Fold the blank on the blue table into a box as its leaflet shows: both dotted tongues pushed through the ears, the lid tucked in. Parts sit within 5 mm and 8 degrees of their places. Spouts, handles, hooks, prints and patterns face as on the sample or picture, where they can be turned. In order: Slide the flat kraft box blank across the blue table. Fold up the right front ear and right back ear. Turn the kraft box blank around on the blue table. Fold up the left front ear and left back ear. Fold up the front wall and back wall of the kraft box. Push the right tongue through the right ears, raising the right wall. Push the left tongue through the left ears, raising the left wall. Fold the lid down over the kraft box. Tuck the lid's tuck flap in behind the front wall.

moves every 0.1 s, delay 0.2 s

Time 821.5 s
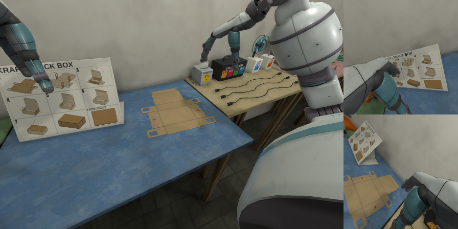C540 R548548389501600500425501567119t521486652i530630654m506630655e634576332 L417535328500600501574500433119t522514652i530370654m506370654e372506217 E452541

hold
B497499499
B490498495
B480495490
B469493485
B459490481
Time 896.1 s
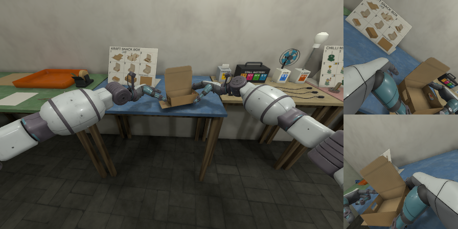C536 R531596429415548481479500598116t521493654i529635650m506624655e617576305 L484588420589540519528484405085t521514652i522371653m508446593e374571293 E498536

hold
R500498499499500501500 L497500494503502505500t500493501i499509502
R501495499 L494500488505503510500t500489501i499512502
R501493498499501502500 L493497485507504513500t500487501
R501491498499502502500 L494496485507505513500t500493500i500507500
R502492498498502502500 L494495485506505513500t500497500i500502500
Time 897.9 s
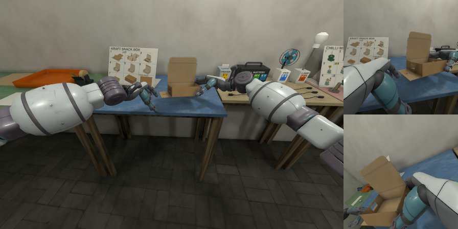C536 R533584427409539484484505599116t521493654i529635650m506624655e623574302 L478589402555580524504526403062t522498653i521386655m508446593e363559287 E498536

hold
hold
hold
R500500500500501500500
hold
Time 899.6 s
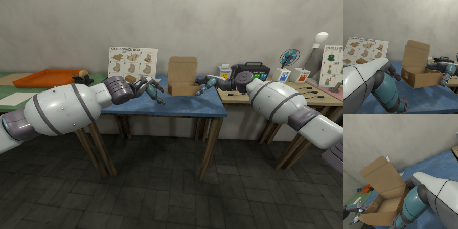C536 R533584427409538485485505599118t521491653i529636650m505624655e624574302 L487581407567568530514528405040t521484653i522401655m508446592e368564290 E498536

L511502502505496481500i498488501
L510503503505496480500i498483501
L512505502505496480500i499490500
Rt499527504i500484505 L515505503505497482500m500500501
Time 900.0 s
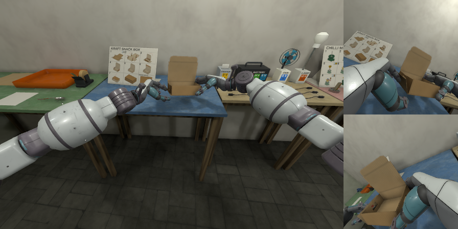C536 R533584427409538485486505599118t522491653i529636650m505624655e624574302 L492580409581546537526528408035t522480653i521403655m508446592e372581287 E498536

L519504504504497483500
L521504504504496482500i500499500
L520505503504496483500i501501500e551556486
R496501498 L516503502502499495500i501502500e521517499
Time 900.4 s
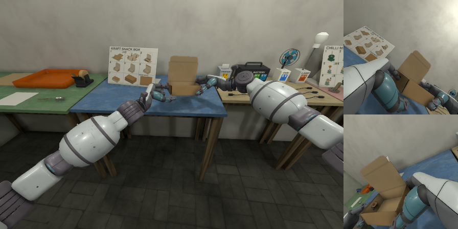C536 R534583427409538485486505599117t521493654i529637650m505624655e624574302 L498580411587523543537525411041t522483653i520396654m508446593e384604283 E498536

L511498502499503509500i501504501e487472517
L506495502497505518500i502505501
L504497501496506520500i502506501
L504499500495506519500
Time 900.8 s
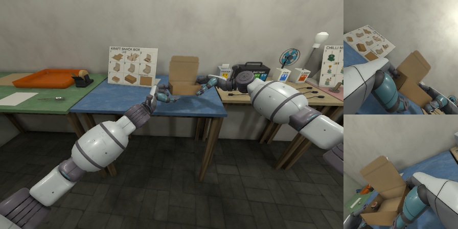C536 R534583427409538486487505599117t520493654i529637650m506625655e624574301 L502581412587521545539526412042t522483653i520396654m508446593e393612282 E498536

L503500500496505518500i502505500
L503500499497504512500
hold
hold
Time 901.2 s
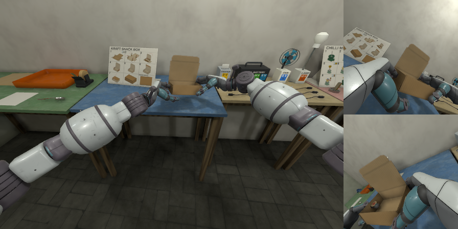C536 R534584427409538485486505599117t520493654i529637650m506625655e624574301 L502581412581544539528529408039t522483653i521400655m508446593e382591291 E498536

hold
L503499501501501497500
L503498502502500491500
L503501501503499486500
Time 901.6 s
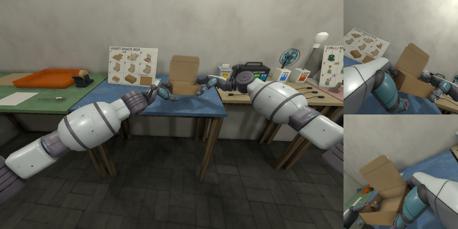C536 R534584427409538485486505599117t520493654i529637650m506625655e624574301 L502581412581545538527528408039t522483653i521401654m508446593e381587292 E498536

L503503500504498482500
L504504499505498481500e531556478
Rt502524503m500485500 L504503500505497481500e536555478
L503501500504498486500i501500500e531540484
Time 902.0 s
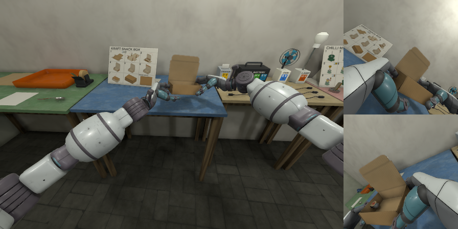C536 R534584427409538485486505599117t520493654i529637650m506625655e624574302 L502580412587526542535525410038t522483653i522403654m508446593e387601287 E498536

L502501500501499493500
L500496500497501503500i501498500
L499494499492502510500i501498501
Rt499522503i500483505 L497491500487501510500
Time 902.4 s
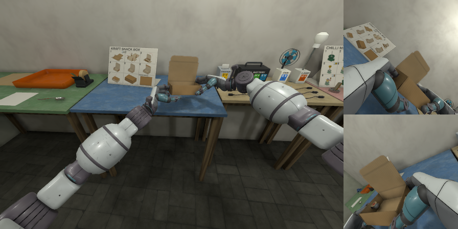C536 R534584427409538485486505599114t522495654i529636650m506624655e624574302 L503581412589512544541522412038t522483653i522403654m508446593e397616281 E498536

L497492500482499507500i500498501
L497491499480498503500i500497500e484457520
Rt497524503i501485505 L495490499479497500500e490463517
L491490500480496499500i499497499e493468514
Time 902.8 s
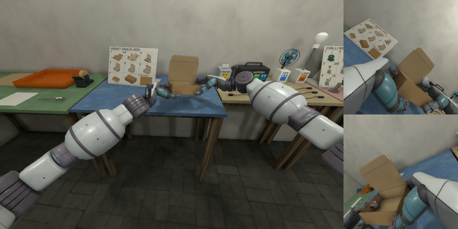C536 R533584427409538485486505599114t523494654i529635650m506623655e624574302 L502578412587530540539509409038t522483653i522403655m508446593e387600288 E498536

L485488500483497501500e491469510
L469488496492500507500i499497500e477470499
L457488493501503512500e466471488
L462493495504502510500
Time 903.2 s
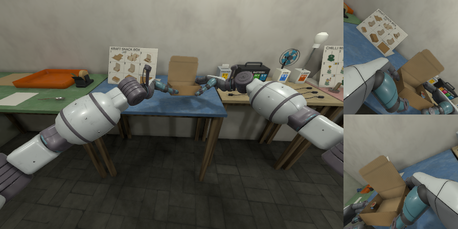C536 R533584426409538484485505599114t521494654i530635651m507623655e624574302 L498574411585538535543485411039t522483653i522402654m508446593e383587294 E498536

Rt500520501i500485505m500490499 Li499497500
Rt502513498i499485504m500494499
Rt501475496i500502499m499499499 L502501501
Rt501475497m499498500 Li500501499
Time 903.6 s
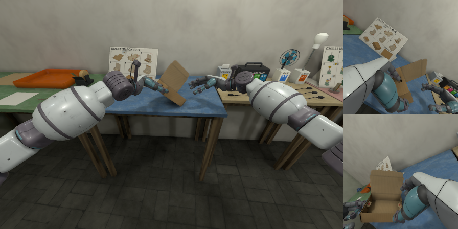C536 R533584427409538485485505599073t520520657i530618657m506609655e624574302 L487572410582546534542493409040t522483653i521399655m508446593e374580290 E498536

Rt500480497m500495500
Ri500501498m500495500
Rt500502499i500497499m500495500 Li500501500
Rt500505500i500496500m500495500
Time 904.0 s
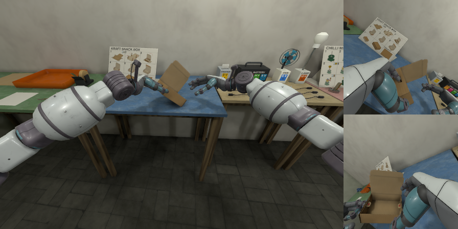C536 R533584427409538485485505599093t521500654i530621655m506604654e624574302 L487572409582546534542493410040t522483653i521400654m508446593e374580290 E498536

Rt500506500i500494500m500495500 Li500501501
Rt500506500i500494500m500495500
Rt500505500i500495500m500495500
Rt500506500i500494500m500495500 Li500501500
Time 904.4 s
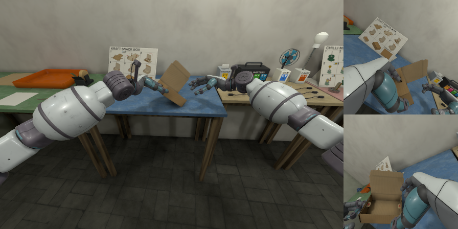C536 R533584427409538485485505599081t522505653i530615654m506598654e624574302 L487572409582546534542493410039t522483653i521400655m508446593e374580290 E498536

Rt500506500i500494500m500495500
Rt500505500i500494500m500495500
Rt500505500i500494500m500495500 Li501501500
Rt500505500i500494500m500495500
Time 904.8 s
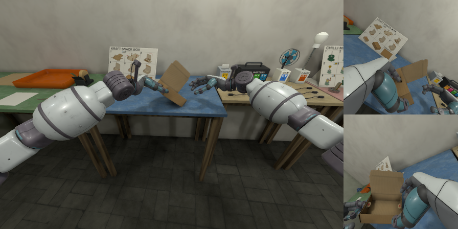C536 R533584427409538485485505599068t522511653i530608654m506592654e624574302 L487572409582546534542493410039t522483653i521401655m508446593e374580290 E498536

Rt500505500i500495500m500495500 Li501500500
Rt500505500i500495500m500495500
Rt500504500i500495500m500495500
Rt500504500i500495500m500495500
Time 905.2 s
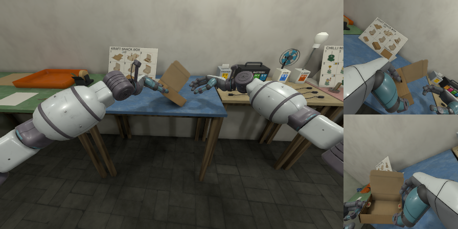C536 R533584427409538485485505599056t522517653i529601654m506586654e624574302 L487572409582546534542493410039t522483653i522401655m508446593e374580290 E498536

Rt500504500i500495500m500495500 Li500500499
Rt500505500i500495500m500495500 Li499500499
Rt500505500i500495500m500495500 Li499500500
Rt500505500i500495500m500495500 Li499499500
